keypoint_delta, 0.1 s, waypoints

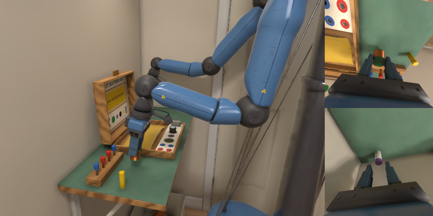R -104 348 1257, -33 94 8, -24 0 -97, 38. L -91 359 636, -19 98 4, -23 0 -97, 35. Base. Camera 430, 0 31 95, 100 -1 0

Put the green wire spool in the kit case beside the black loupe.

R501500499499499501498500501 L546489558508499535492499468 B500500500
